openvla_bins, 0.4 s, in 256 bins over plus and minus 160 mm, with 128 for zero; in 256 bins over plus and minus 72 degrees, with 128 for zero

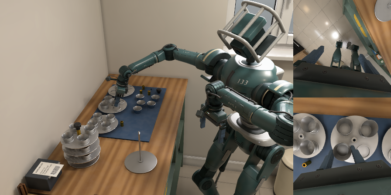R -185 26 1822, -30 83 47, -9 -52 85, 52. L 273 148 1271, 4 86 51, -46 -44 77, 110. Base. Camera 1021, -4 -86 -51

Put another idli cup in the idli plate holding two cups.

128 140 136 128 128 128 99 128 128 128 128 128 128 255 128 128 128
